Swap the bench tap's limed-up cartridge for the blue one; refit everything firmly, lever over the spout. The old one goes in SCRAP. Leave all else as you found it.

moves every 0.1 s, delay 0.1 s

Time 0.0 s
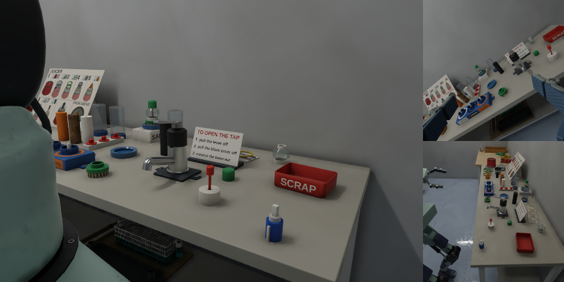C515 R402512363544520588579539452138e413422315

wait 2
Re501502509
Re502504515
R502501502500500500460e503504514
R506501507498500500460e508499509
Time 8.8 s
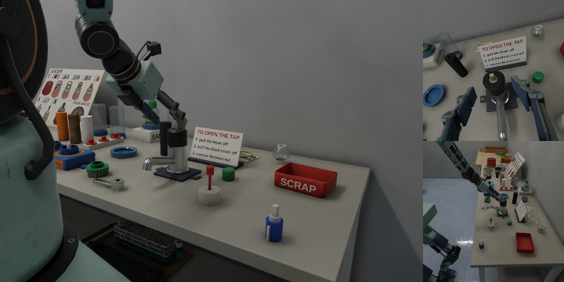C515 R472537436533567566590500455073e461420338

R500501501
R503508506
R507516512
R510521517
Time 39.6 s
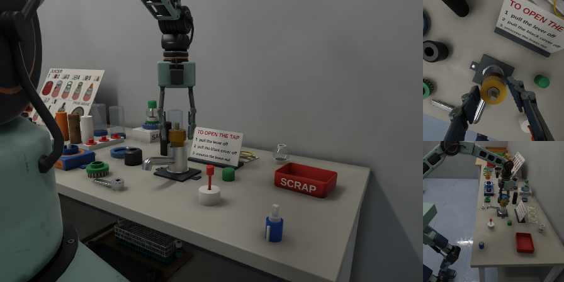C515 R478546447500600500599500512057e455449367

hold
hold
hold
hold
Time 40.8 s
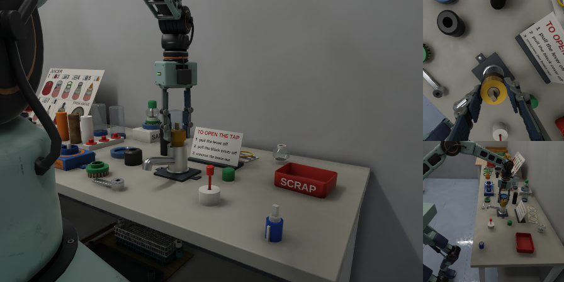C515 R478546447500600500575500566045e459448366

R502500500500445500500
R502500500500445500500
R502500500500446500500
R502500500500446500500
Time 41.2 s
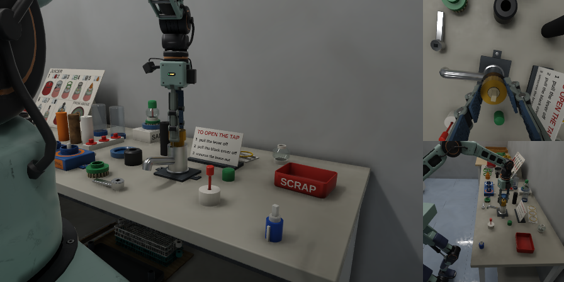C515 R477546447500600500513500599045e464447366

R502500501500447499500
R502500501500445499500
R502500501500445500500
R502500501500446500500
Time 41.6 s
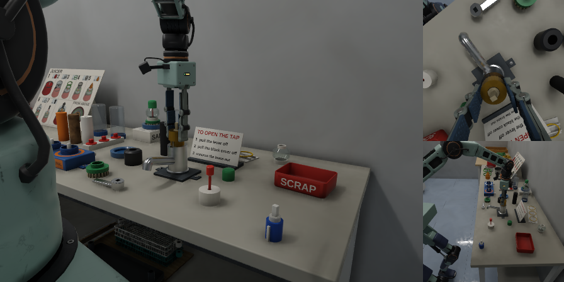C515 R477546447500600500437500577045e469447365

R502501501500446499500
R502501501500446500500
R502501501500446500500
R502501501500445500500
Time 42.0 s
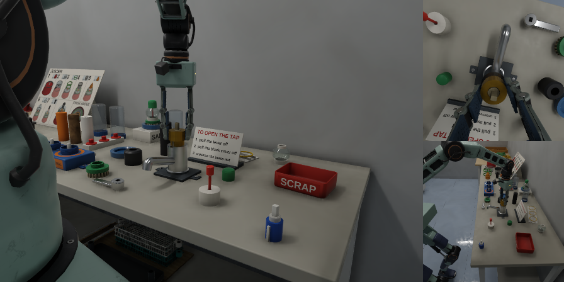C515 R477546447500600500400500506045e475448365

R502501501500445500500
R502501501501446500500
R501501500500446500500
R501501500500445500500
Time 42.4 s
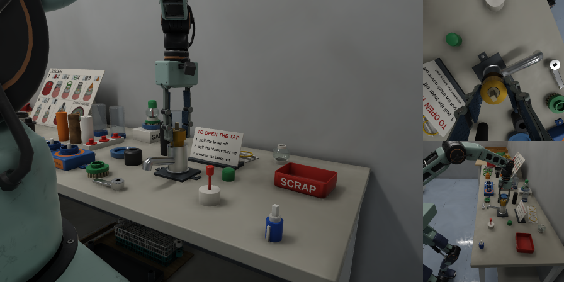C515 R478546447500600500434500425045e480449364

R501501500500445500500
R501501500500446500500
R501501499500445500500e516507498
R502501499500446500500
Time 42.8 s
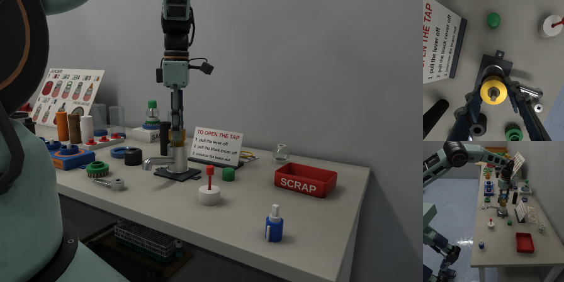C515 R478546447500600500511500401045e484451364

R502501499500446500500
R502502499500446500500
R502502499500445500500
R502502498500448500500
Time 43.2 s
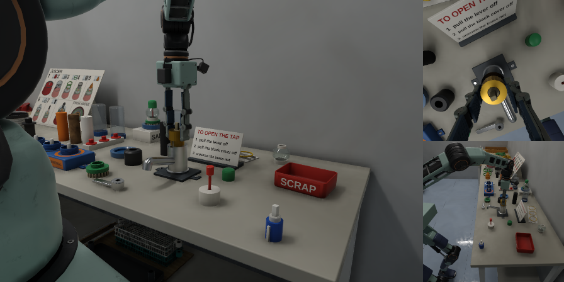C515 R477546447501600500574500433045e490454364

R502502498499454500500
R502501498499463500500
R502497498499478500500
R502494498
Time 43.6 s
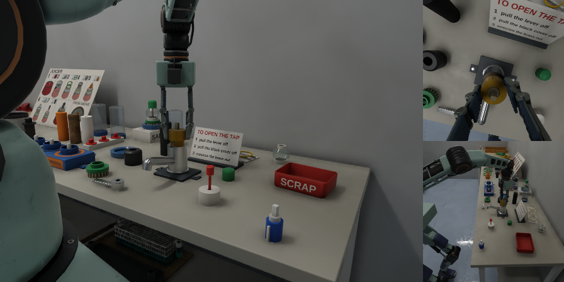C515 R477546447500600500600500505045e493456363

R502494498
hold
hold
hold
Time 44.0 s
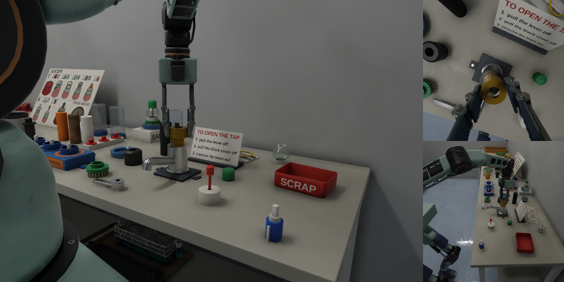C515 R478544447500600500599500511044e494456363

hold
R500492500500503500500
R500483500500506500500
R500476500500509500500
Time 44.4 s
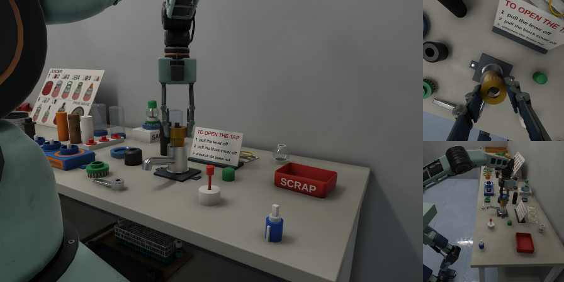C515 R478543447500600500600500509044e493455363

R500475499500510500500
R504480496500511500500
R510487490500511500500
R519499482500512501500
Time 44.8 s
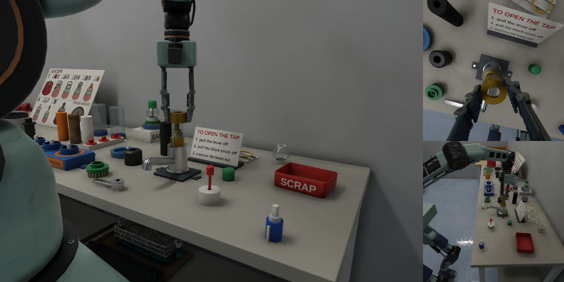C515 R479533446501600500600499494044e492451361

R526510474500512500500
R531520470499511500500
R531525469499510500500
R530531471499509500500
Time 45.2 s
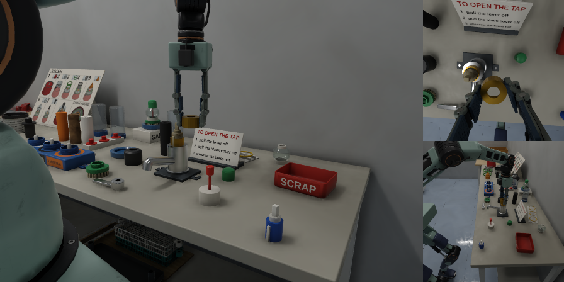C515 R489536436501600500597500477044e499445352

R527536474500507500500
R521543479500506500500
R515546485500504500500e516514500
R510544491500502499500
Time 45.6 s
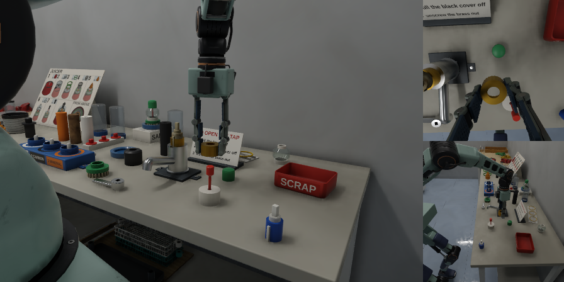C515 R500552425500600500594500466044e506445346

R505536496500501500500
R500526498
R500516500
R500510500
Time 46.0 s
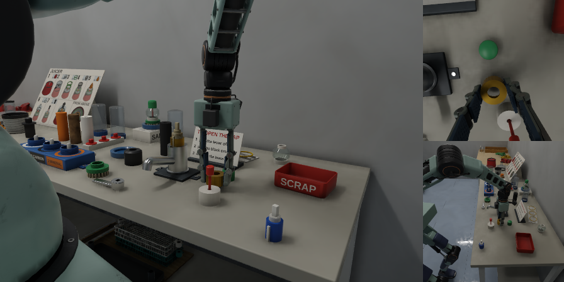C515 R503568422500600499593500464044e510452349

R501508500
R500505500
hold
hold
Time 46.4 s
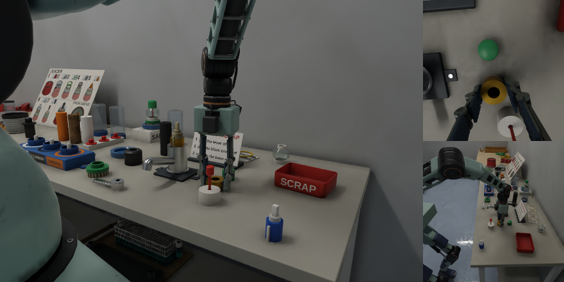C515 R503571422500600500593500464044e510453350

R500503500
R500501500500500500519
hold
hold
hold
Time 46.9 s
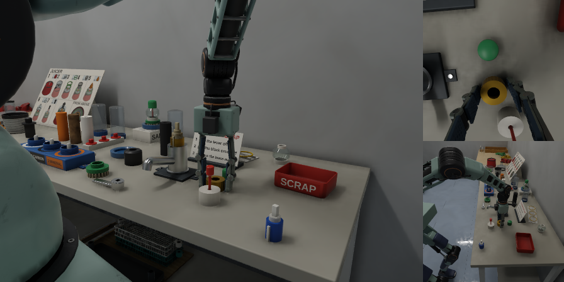C515 R503571422500600500593500464055e510453350

R500498500
R501489500500502500500
R500478501500504499500
R498464502501505499500
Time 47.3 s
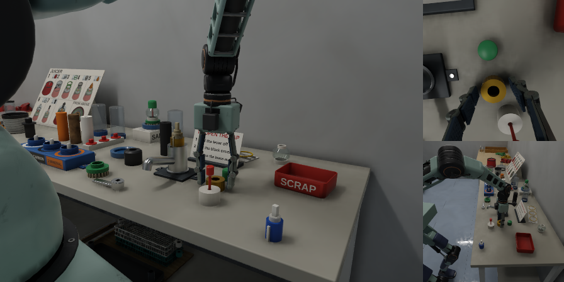C515 R503569422500600500593500463064e510452349

R494454503503506498500
R490450506507507496500
R483452510511507494468
R478460513514505493500
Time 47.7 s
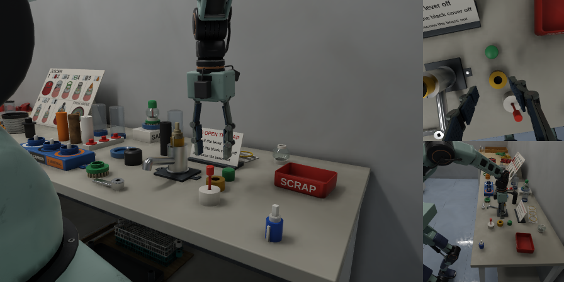C515 R501551424504600505589499455064e505440343

R477469514516503491500
R477476515516502490500
R475480515516502490500
R475485515517501490500
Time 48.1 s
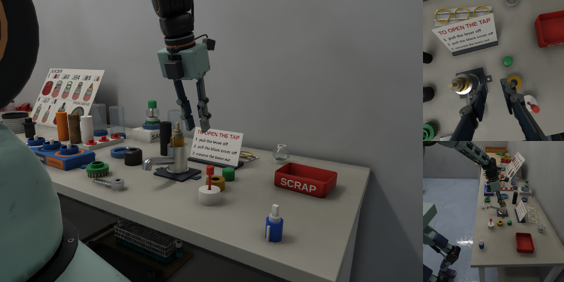C515 R490535430519593530586499449032e490426336

R475487515517501490500
R476489514516501491500
R477491514516500491500
R480493512514500492500
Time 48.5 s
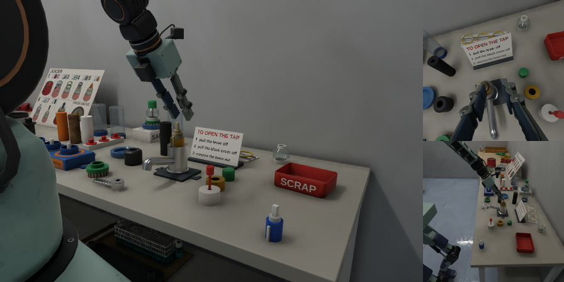C515 R480531436531582549585499448032e473419335

R485495509510500494500
R493497505505500497500
hold
R501500500
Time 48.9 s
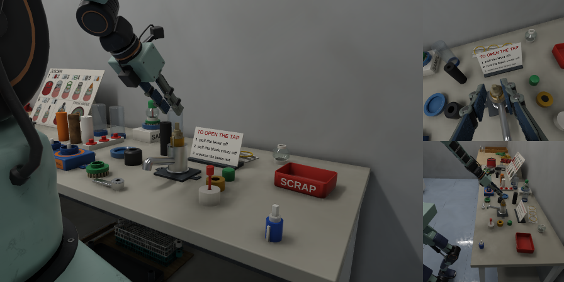C515 R473529440537570561586500448032e466419336

hold
R501502501
R501507504
R503514508501501500500
R505518510e507513517
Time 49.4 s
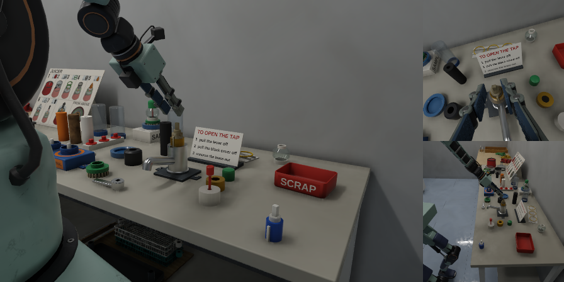C515 R474529440537570561586500448032e466420337

R506518511500500500500
R506514509
R503509505
R501504502
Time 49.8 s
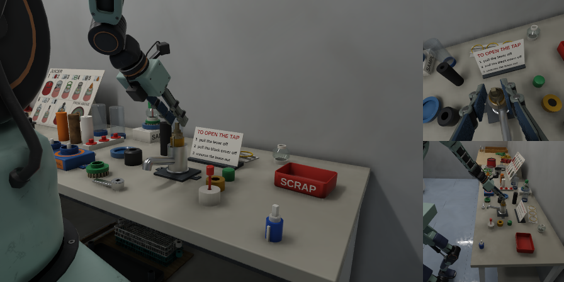C515 R476537445537570561585500448032e468425344

R501502501
R500501501
hold
hold
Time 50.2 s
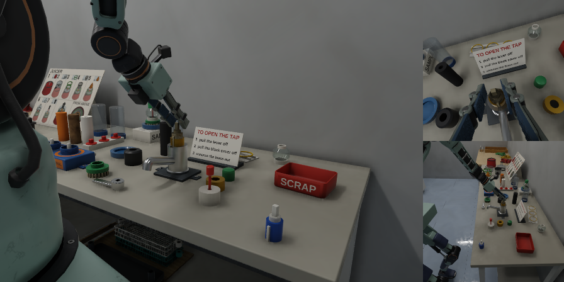C515 R476538445537570561585500448032e469426345

R500500500500500500468
hold
hold
hold
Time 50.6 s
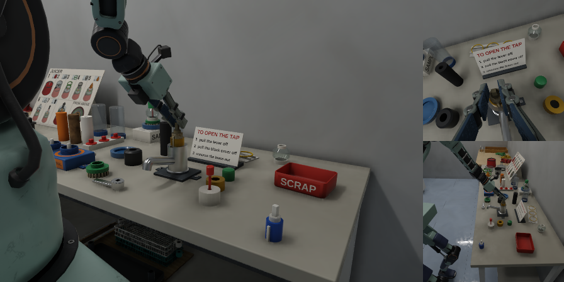C515 R476538445537570561585500448014e469426346

hold
hold
hold
hold
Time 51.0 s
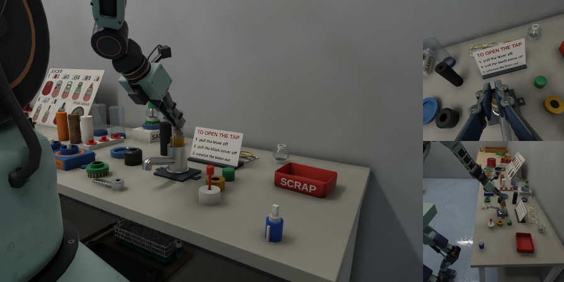C515 R476539445537570561585500448008e469426346

R500491499
R500482499
R502476499
R507478498500501500500
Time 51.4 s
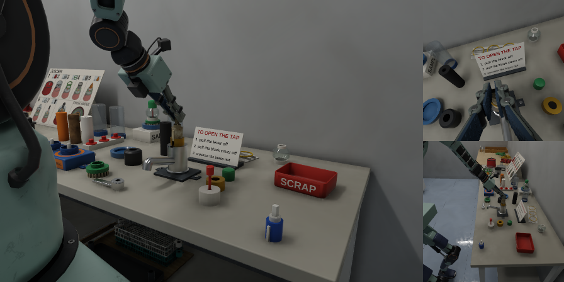C515 R476533445537570561585500448008e468424343

R520483495500503500500
R533491493500505500500
R544500490499507501500
R548505489499508501500
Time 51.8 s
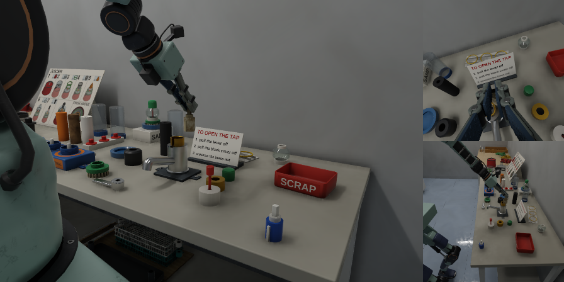C515 R487528443540570558582500443008e470421338

R551507488500509500500
R552509487500509500500
R550510488499508500500
R551510488499508500500
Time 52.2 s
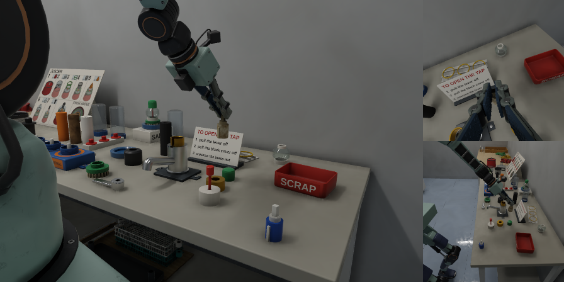C515 R507531438546571553575501434008e475422337

R552510488500509499500
R550509488501509499500
R551511487501509499500
R552511487500508499500
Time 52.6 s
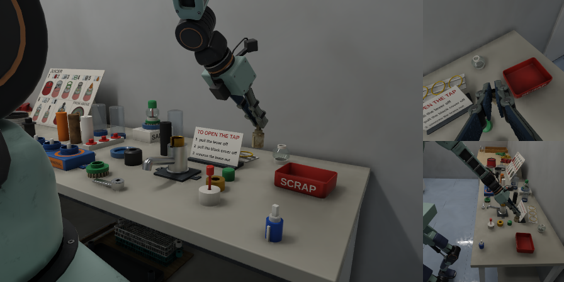C515 R532536433554571545565500424008e481424339

R549514488500508499500
R546516489501508499500
R539519491501506499500
R527521494501504499500e518515509
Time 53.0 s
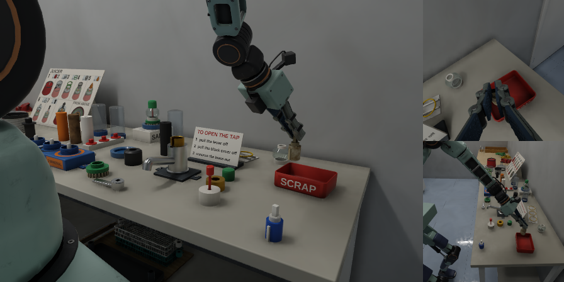C515 R553542428559571539555500417008e489430342

R515527496
R505531499
R500526500
R499517500
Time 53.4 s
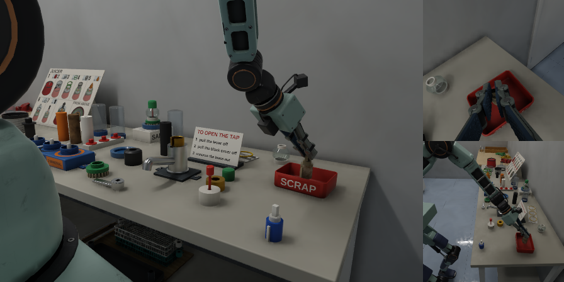C515 R558553426561570538553500415008e496437347

R499512499
R500509500
R500505500
hold
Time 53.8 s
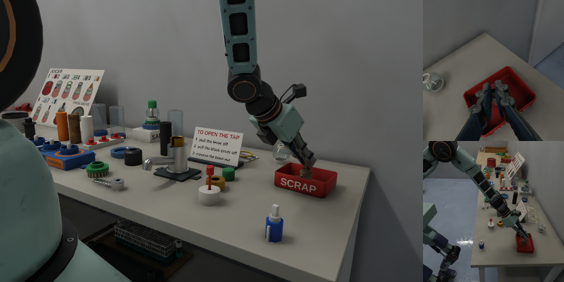C515 R558558426561569538553500415008e498440349

hold
R500503500
R500502500499500501523
hold
R500501500500500500500
hold
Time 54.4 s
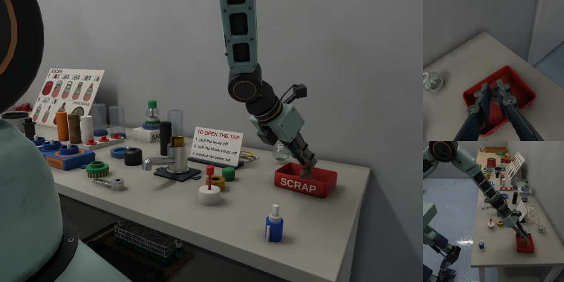C515 R558558426560570538553500415014e497441349

hold
hold
R500498500
R500490500
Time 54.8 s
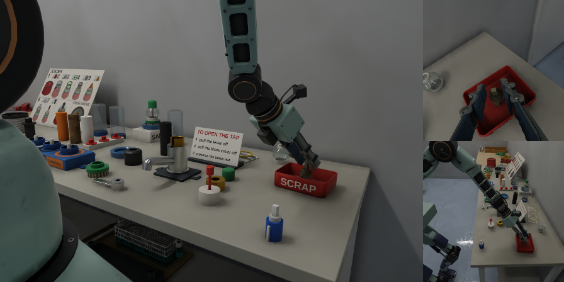C515 R558558426560570538553500415032e497441349

R499482498
R495479491498500503500
R490483481495499506500
R484489468492498510500
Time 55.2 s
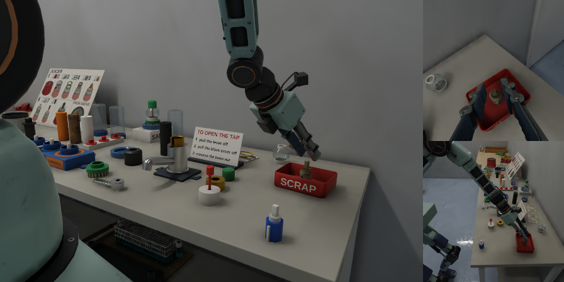C515 R557551424558573537553500415032e495436346

R480494458489498513500e503478466
R477498454488497515500
R474501451488497516500
R474503451488497516500
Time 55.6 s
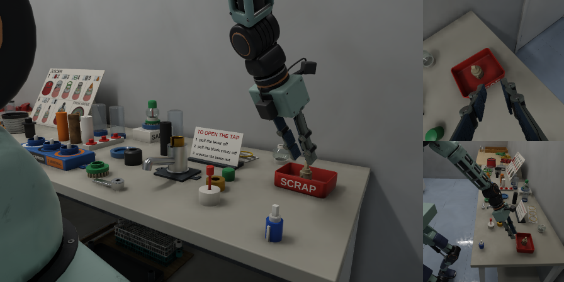C515 R548549406542587526557497418032e495426333

R474503452488496516500
R474503452489496517500
R474503452489496517500
R476503455490496516500
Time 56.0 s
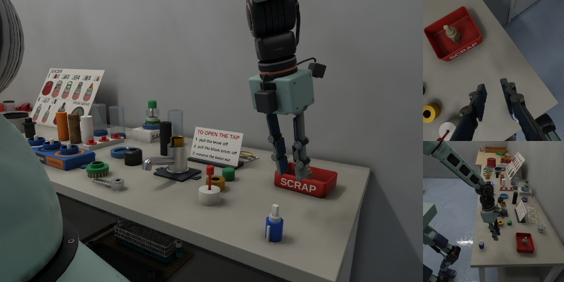C515 R537549384520597513562498421032e501422317

R479503460491497514500
R483502469493498511500
R489501480495498508500
R495501490
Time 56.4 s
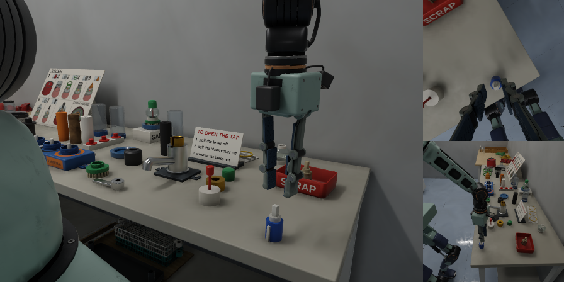C515 R529550369503600502565500424032e505422307

R499501497
hold
hold
R500507500499501500500
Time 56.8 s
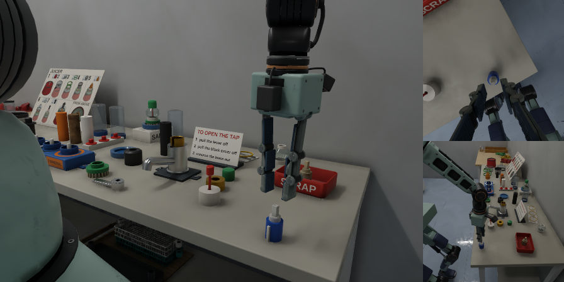C515 R528550368500600501566500425032e506422306

R499514500499502500500
R499518500
R500517500500502500500
R500514500
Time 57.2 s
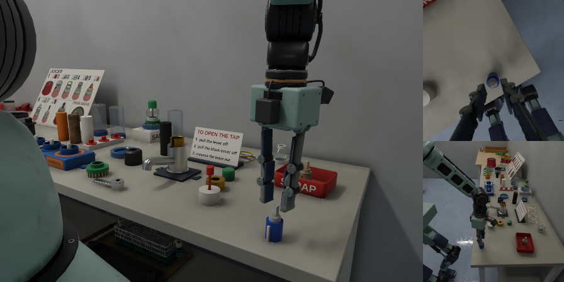C515 R528556367500600500564500424032e508424308

R500509500
R499505500
hold
R500501500
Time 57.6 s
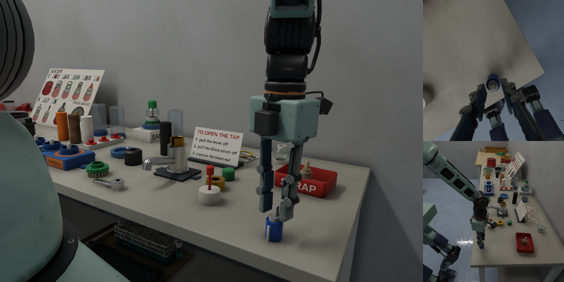C515 R528560368500600500564500423032e510426310

R501500500500501500468
hold
R500500500500500500500
hold
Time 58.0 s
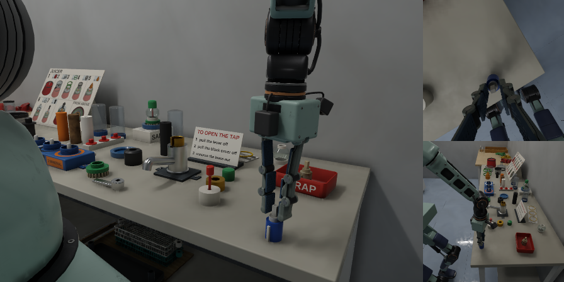C515 R528560368500600500563500422018e510426311

hold
hold
hold
hold
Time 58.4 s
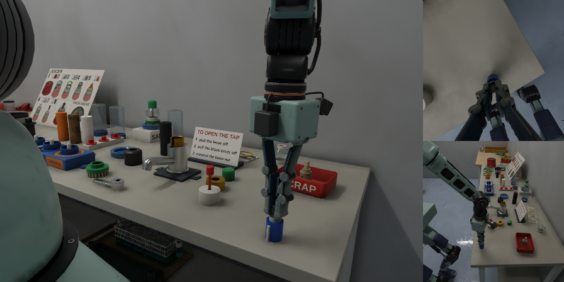C515 R528560368500600500563500422008e510426311

hold
hold
R500492500500498500500
R499482500500495500500
R497470503500491500500
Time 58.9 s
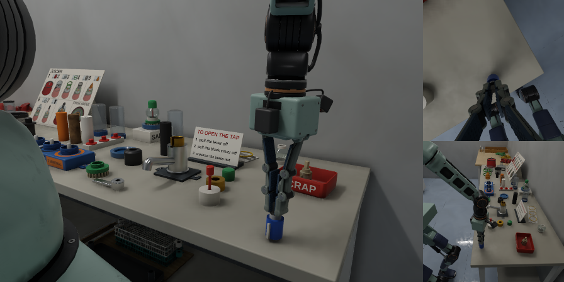C515 R528559368500600500564500423008e510426310

R495462509500489500500
R489460519500488500500
R482463528500489501500
R476470537500492501500
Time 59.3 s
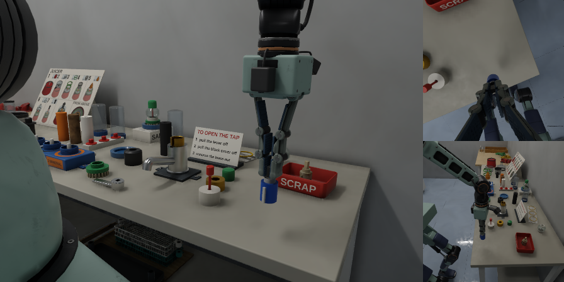C515 R524542373501600500576500436008e503421306

R473478542500494500500
R472486544500496500500
R472490545500497500500
R472493545
